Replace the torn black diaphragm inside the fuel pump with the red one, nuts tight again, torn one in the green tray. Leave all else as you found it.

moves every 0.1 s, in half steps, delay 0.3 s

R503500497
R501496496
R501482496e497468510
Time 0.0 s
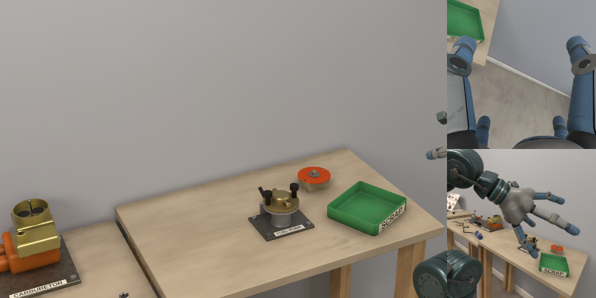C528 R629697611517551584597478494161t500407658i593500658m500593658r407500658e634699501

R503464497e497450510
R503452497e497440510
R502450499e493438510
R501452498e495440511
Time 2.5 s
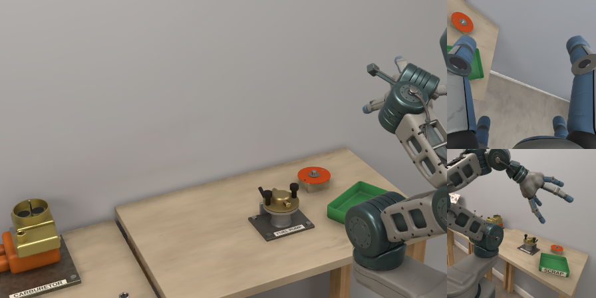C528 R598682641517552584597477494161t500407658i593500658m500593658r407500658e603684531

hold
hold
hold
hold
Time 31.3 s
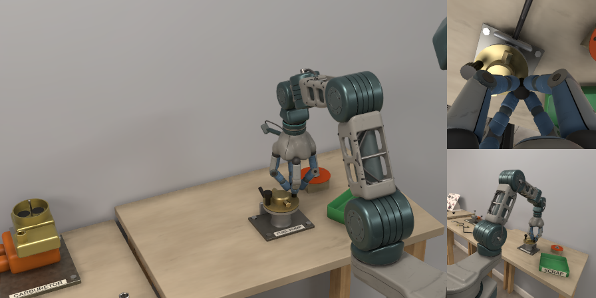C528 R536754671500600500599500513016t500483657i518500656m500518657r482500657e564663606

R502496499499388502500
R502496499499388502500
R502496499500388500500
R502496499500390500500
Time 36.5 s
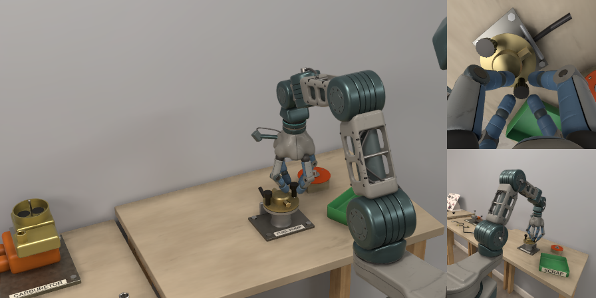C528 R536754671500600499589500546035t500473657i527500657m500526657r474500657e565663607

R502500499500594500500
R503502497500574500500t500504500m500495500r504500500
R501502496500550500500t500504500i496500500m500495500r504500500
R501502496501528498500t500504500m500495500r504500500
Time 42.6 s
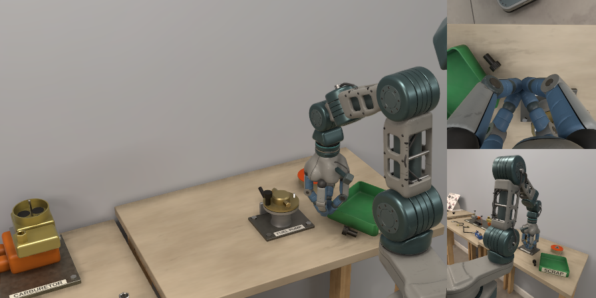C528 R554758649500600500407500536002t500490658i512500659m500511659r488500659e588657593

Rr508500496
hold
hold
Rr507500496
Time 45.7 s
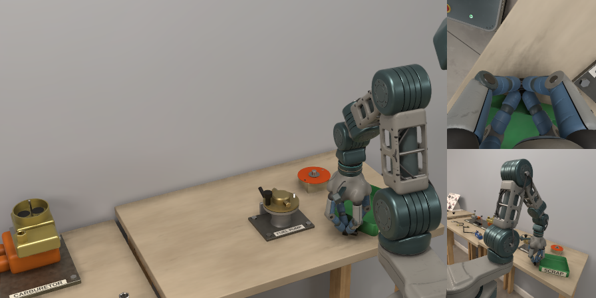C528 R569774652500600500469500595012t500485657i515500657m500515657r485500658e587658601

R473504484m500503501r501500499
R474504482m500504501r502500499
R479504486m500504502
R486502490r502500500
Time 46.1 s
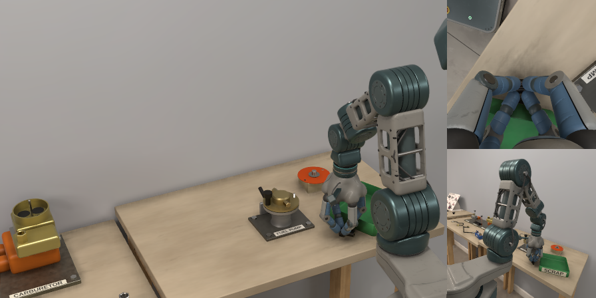C528 R565774650500600500468500595010t500485657i515500657m500513657r483500658e585658600

R494494492
R498486493
R499476496
R501466498t500494500i506500500m500505499r494500500
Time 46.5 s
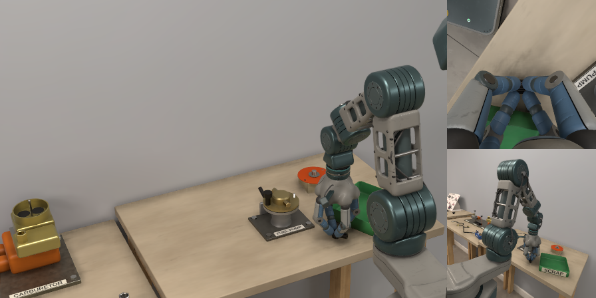C528 R561774648500600500468500595012t500485657i515500657m500515657r484500657e583658599

R501470498t500484500i516500500m500515499r484500500
R501478498r484500500
R501488498
Rm500504500
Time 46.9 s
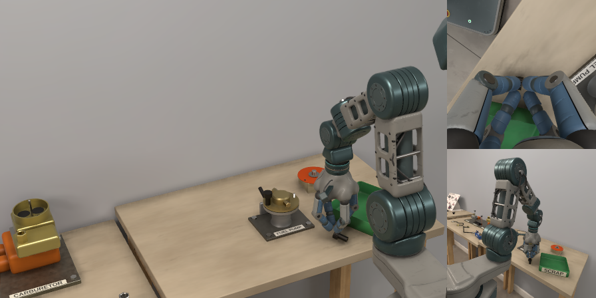C528 R561769648500600500468500595016t500484657i516500657m500518658r484500657e584657595

hold
hold
hold
hold
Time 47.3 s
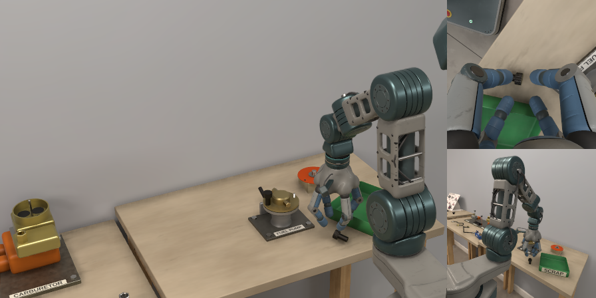C528 R561766648500600500468500595044t500469657i531500657m500531658r469500657e585657593

hold
hold
R501496496500514500500
R501488496500530500500
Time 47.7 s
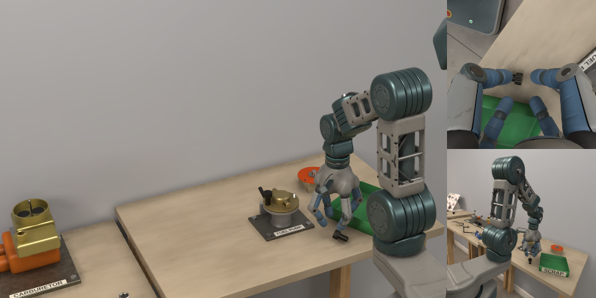C528 R561766648500600500468500595044t500469657i531500657m500531658r468500658e585657593

R501478498500556500500
R498470499500578500500
R489462503500592500500
R475458507500600500500
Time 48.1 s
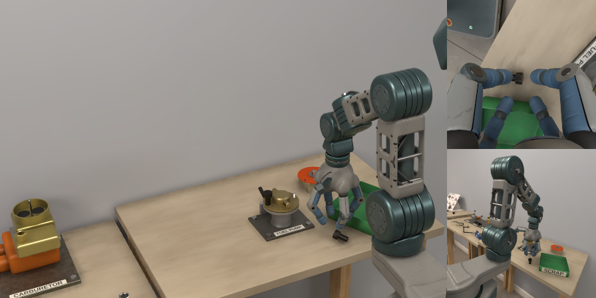C528 R561765648500600500482500598044t500469657i531500657m500531658r468500658e585657592

R454456514501602498500
R436458521501602498500
R422460526500604500500
R418466526500604500500
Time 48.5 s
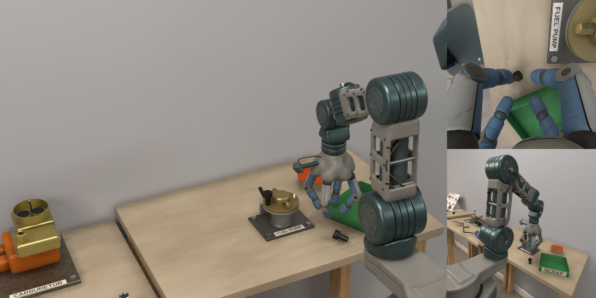C528 R557756650500600500548500588044t500469657i531500657m500531658r468500658e581657588

R413478529500604500500
R408488532502602501500
R410496531502598501500
R417500528502588501500
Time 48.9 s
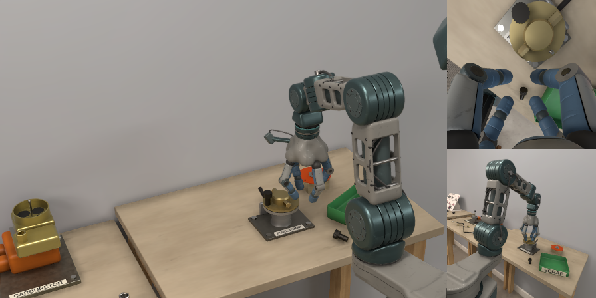C528 R540748655500600499595500532044t500469657i531500657m500531658r468500658e571657591

R438502520502568501500
R461502514502544501500
R482500503502522501500
hold
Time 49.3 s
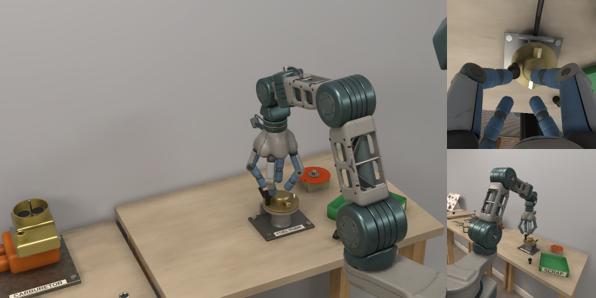C528 R522747662500600499594500466044t500469657i531500657m500531658r468500658e558662598

hold
hold
R503506497
R505514497
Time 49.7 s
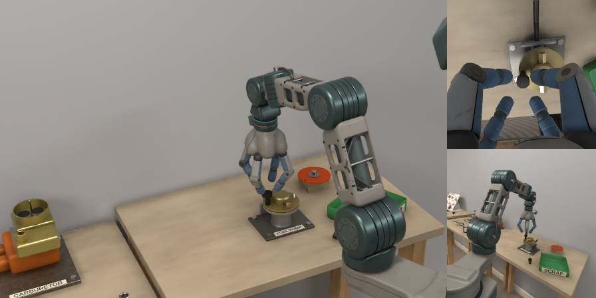C528 R518747663500600500588500453044t500469657i531500657m500531658r468500658e554664600

R505522497
R505526497
R503526497
R503524497
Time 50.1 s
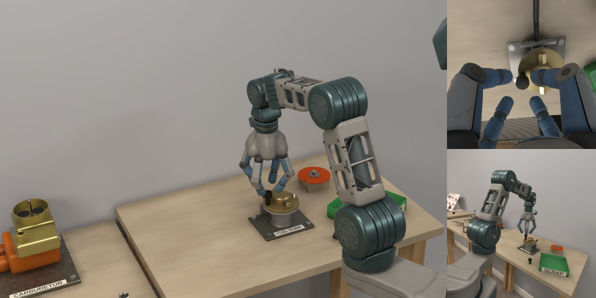C528 R518749663500600500588500453044t500469657i531500657m500531658r468500658e554664600

R501518496
R501510498
hold
R503502497
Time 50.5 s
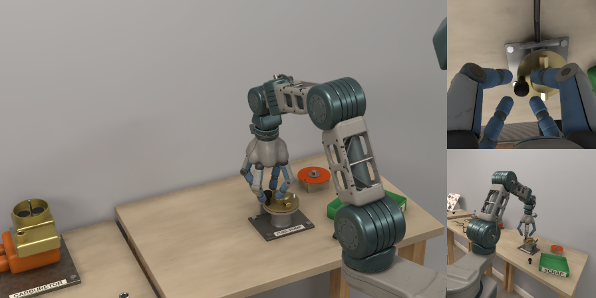C528 R519754663500600500588500453044t500469657i531500657m500531658r468500658e554664601

hold
hold
hold
Rt500504500i495500500m500495500r505500500
hold
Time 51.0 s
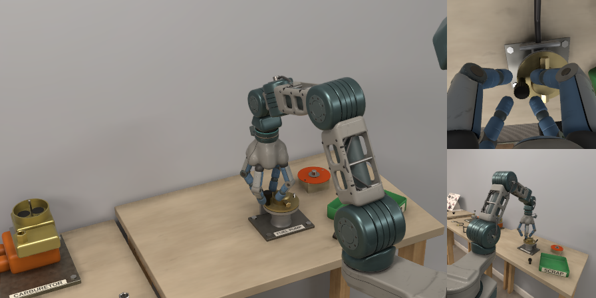C528 R519755663500600500588500453044t500469657i531500657m500531658r468500658e554665602

Rt500504500i495500500m500495500r505500500
Rt500504500i495500500m500495500r505500500
R501500498500498500500t500504500i495500500m500495500r505500500
Rt500504500i495500500m500495500r505500500
R503500497500498500500t500504500i495500500m500495500r505500500
R503500497500496500500t500504500i495500500m500495500r505500500
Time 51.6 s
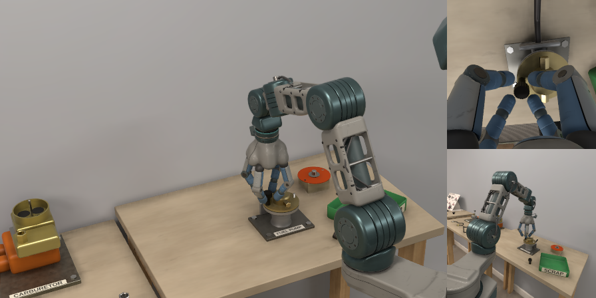C528 R519755663500600500588500453034t500474657i526500657m500526658r474500658e554665602

R503500497500492500500t500504500i495500500m500494500r505500500
R501502498500486500500t500505500i500500499m500499500r501500500
R501502498500466500500t500501500i497500499m500497499r503500499
R501502496499442502500t500511494i479500489m500479488r520500489
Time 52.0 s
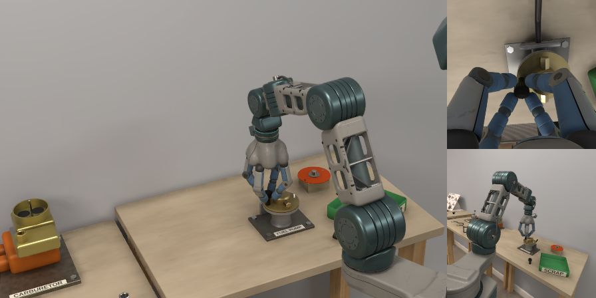C528 R519755663500600500589500455023t500479657i520500658m500521658r479500658e554665602

R502502499499416502500t500522485i463500475m500462474r536500475
R502502499500398500500t500526482i459500469m500459468r540500470
R501500498502390501500t500527482i456500466m500457466r542500467e505508526
R501500498499388502500t500528481i455500463m500456463r543500465
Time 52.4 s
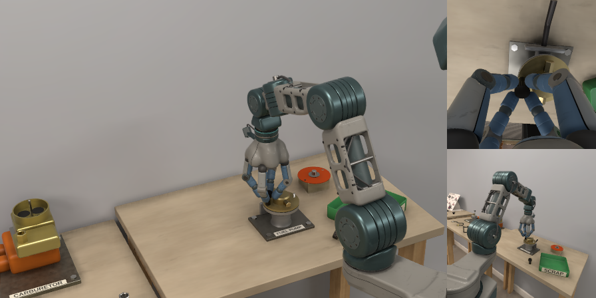C528 R519755663500600500597500477020t500481657i520500658m500519658r482500657e554664602

R501500498499386502500
R501500498499386502500
R501498498499386502500
R501498498499388502500
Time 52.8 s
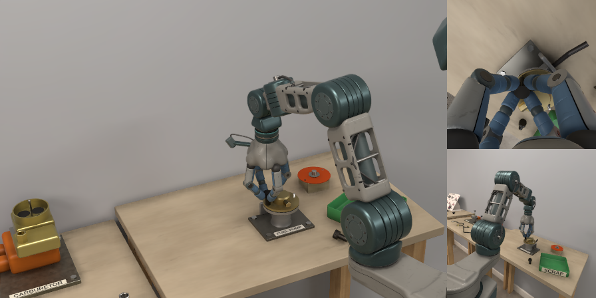C528 R519755663501600500586500551017t500482656i518500657m500518657r483500657e557664604

R501500498500388500500
R501498498500388500500
R499498498500388500500
R499500498500388500500
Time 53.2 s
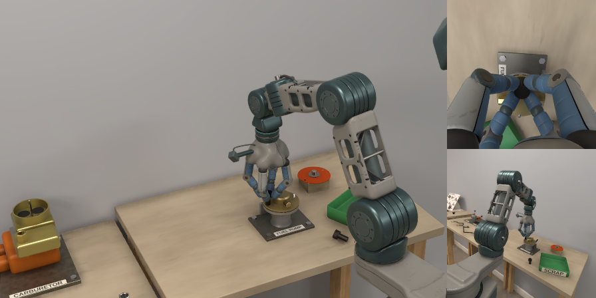C528 R519755663500600500521500598017t500482656i518500657m500518657r483500657e560664606

R499500498500386500500
R499498498498386499500
R501500496498388499500
R501500496500388500500
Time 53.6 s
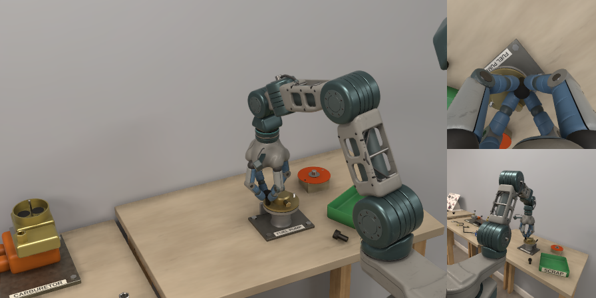C528 R519755664500600501444500583017t500482656i518500657m500518657r483500657e562664607

R501500496500388500500
R501500496500388500500
R501500496500388500500
R501500496500386500500
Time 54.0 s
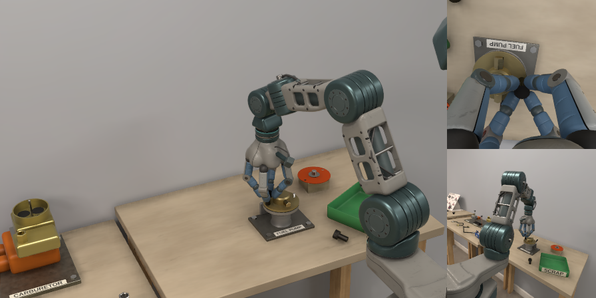C528 R519755664500600500401500516017t500482656i519500657m500518657r483500657e564664609

R501500496500386500500
R501500496502388501500t500527482i455501463m501456464
R501500496502388501500
R501500496500392500500
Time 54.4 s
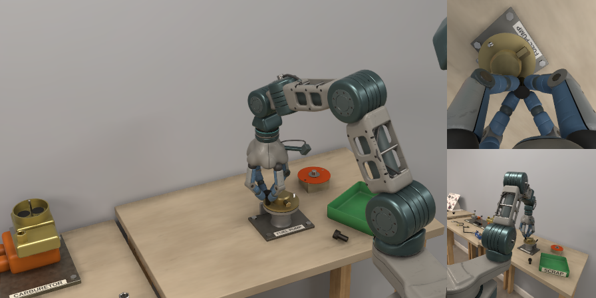C528 R519755664500600500421500439017t500482656i519500657m500518657r483500657e566665611

R503500497500418500500i455501463m501456464r542501466
R503500497502448501500i455501463m501456464r542501466
R503500497502474501500i455501463m501456464r542501466
Ri455501463m501456464r542501466
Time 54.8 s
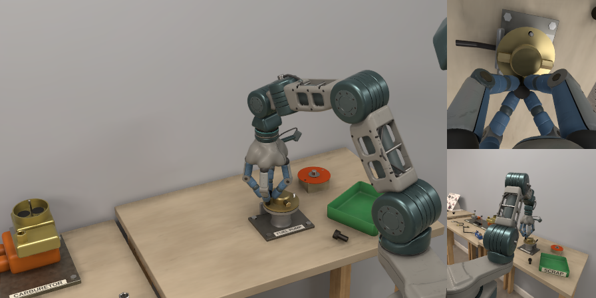C528 R519755664500600499489499401017t500482656i519500657m500518657r483500657e568666612

Ri455501463m501456464r542501466
Ri455501463m502456464r542501466
Rm502456463r542501465
R503500497500502500500t500514492i474501485m501475485r524501486
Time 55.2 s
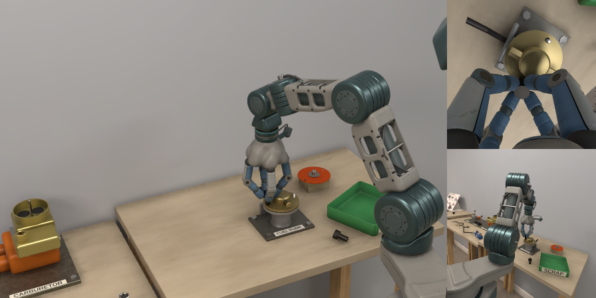C528 R519755664500600500514500401017t500482656i519500657m500518657r483500657e568666612

R503500497500506500500t500499500i501500500m500500501r500500501
R503500497502518501500t500498500i502500500m500502500r498500500
R503500497502534501500t500496500i504500500m500504500r496500500
R503502497500558500500t500494500i506500499m500507499r493500499
R501502498500584500500t500493500m500507499r493500499
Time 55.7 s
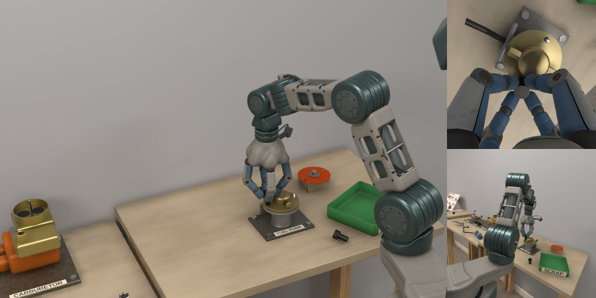C528 R519755664500600500510500401020t500481656i520500658m500519658r482500658e568666612

R501500498500604500500t500496501i504500500m500504500
R499500496500610500500r498500500
R501500496500610500500
R501500496500610500500e480510511
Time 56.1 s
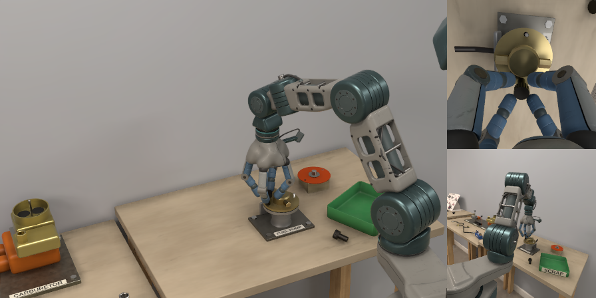C528 R519755664500600500463500407033t500474656i526500657m500526657r475500657e568666612

R501500496500612500500
R503500497500612500500
R501500498500610500500
R501502496500610500500
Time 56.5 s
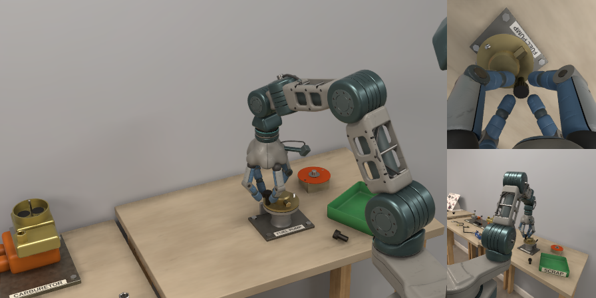C528 R519755663500600500407500462034t500473657i527500657m500527657r473500657e566665610

R503502497500610500500
R503500497500610500500
R501500498500610500500
R501500496500612500500
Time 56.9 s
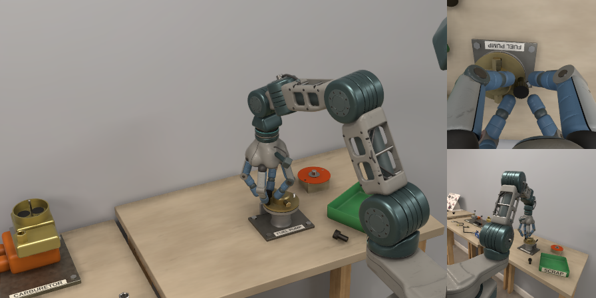C528 R519755663500600500409500540034t500473657i527500657m500527657r474500657e564664609

R503500497500612500500
R503500497500610500500
R502502499500610500500
R501502498500610500500
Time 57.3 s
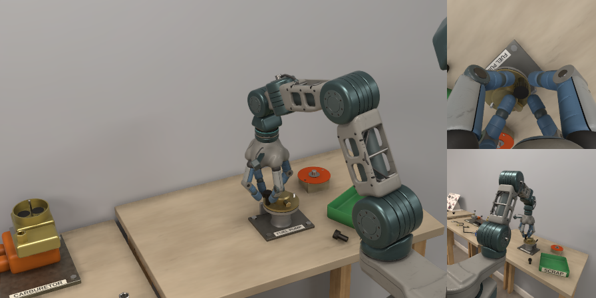C528 R519755663500600500466500594034t500473657i527500657m500527657r474500657e562664607

R501500496500610500500
R501500496500612500500
R503500497500612500500
R503500497500610500500
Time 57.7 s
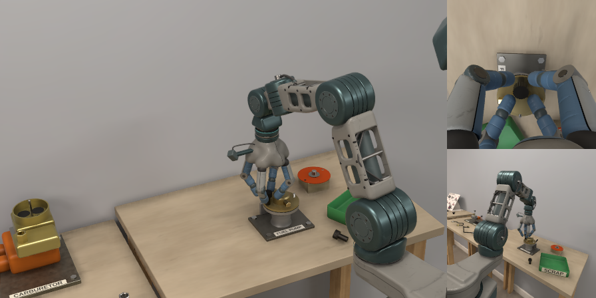C528 R519755664500600500543500590034t500473657i527500657m500527657r474500657e559664606

R501500496500610500500
R501502496501610498500
R501502498501602498500t500504500i496500500m500495500r504500500
R501500498502584501500
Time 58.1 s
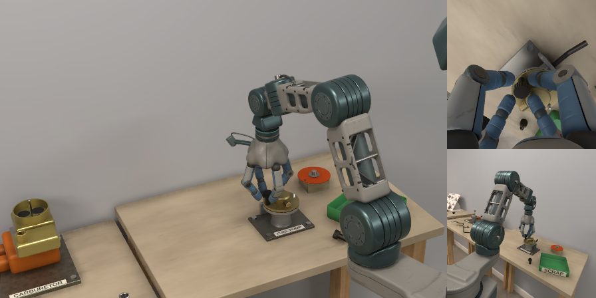C528 R519755664500600499595500531034t500473657i527500657m500527657r474500657e557664604

R503500497502562501500t500504500i496500500m500495500
R503500497500538500500t500504500i496500500m500495500r504500500
Rt500504500i496500500m500495500
R501502498500496500500t500504500i496500500m500495500r504500500
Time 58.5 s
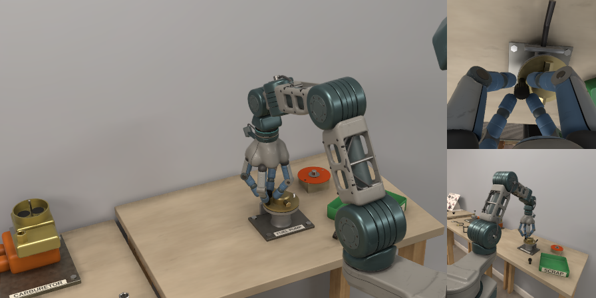C528 R519755664500600500594500465027t500477657i524500657m500523657r477500657e554665602

R501500496502472501500t500502500i495500500m500500499r504500500
R501500496502446501500t500501500i499500500m500497499r501500500
R503502497500422500500t500512494i482500490m500479489r517500491
R502502499500402500500t500523485i466500476m500463475r533500477e504508530
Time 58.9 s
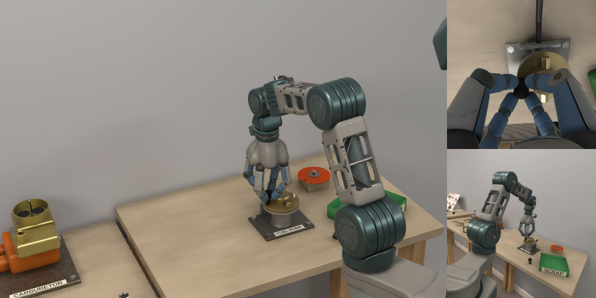C528 R519755664500600500591500458021t500480658i520500658m500520658r480500657e554665602

R501500498500392500500t500531479i456500464m500455463r543500465
R501500496500388500500t500529480
R501498496500388500500i458500466r541500467
R503498497499388502500
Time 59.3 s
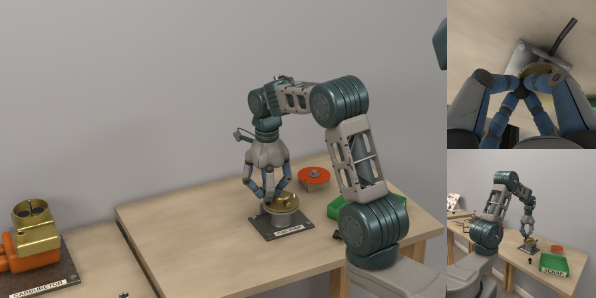C528 R519755664500600500599500516017t500482656i518500656m500518657r482500656e556664603

R502498499499388502500
R502498499500388500500
R502498499500388500500
R502498499500390500500
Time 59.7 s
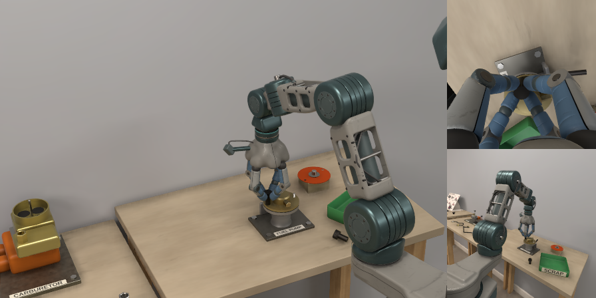C528 R519755664500600500556500583016t500483656i517500656m500518657r482500656e558664605

R502498499500390500500
R501498498500388500500
R502498499498388499500
R502498499498388499500
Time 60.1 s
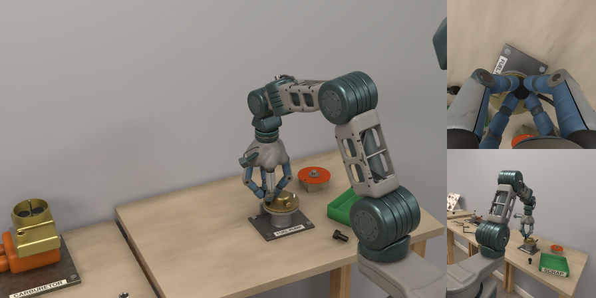C528 R519755663500600500479500598016t500483656i517500656m500518657r482500656e561664606

R501498498500388500500
R502498499500388500500
R502498499500388500500
R501498498500390500500
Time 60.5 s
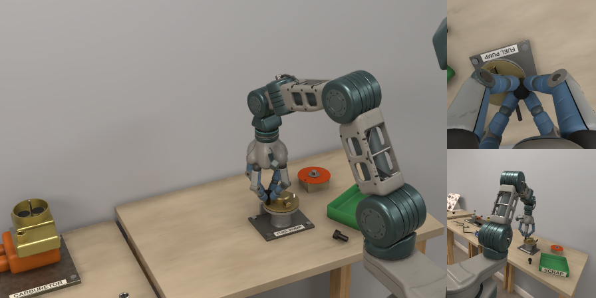C528 R519755663500600500415500552016t500482656i517500656m500518657r482500656e563664608

R501498498500390500500
R501498498500388500500
R501498498500388500500
R501498498502388501500
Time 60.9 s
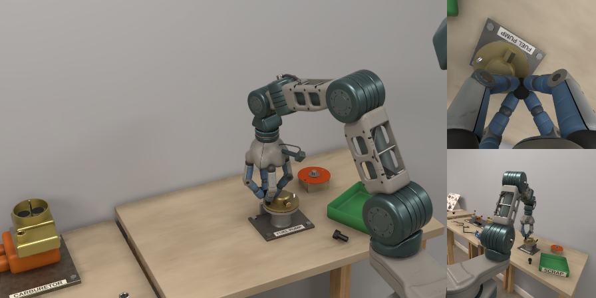C528 R519755663500600500403500475016t500483656i517500656m500518657r482500656e565665610

R501498498502388501500
R501498498500388500500
R501498498500404500500
R501498496502432501500
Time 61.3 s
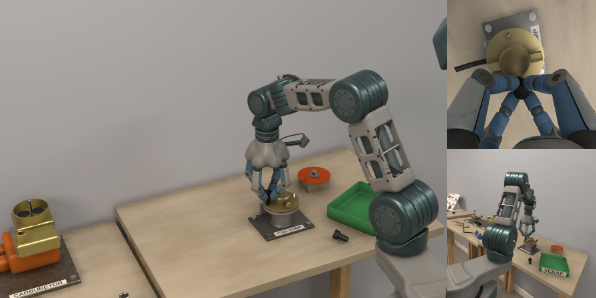C528 R519755664500600500451500413016t500483656i517500656m500518657r482500656e567665611

R501498496502462501500
R501498498500484500500
hold
hold
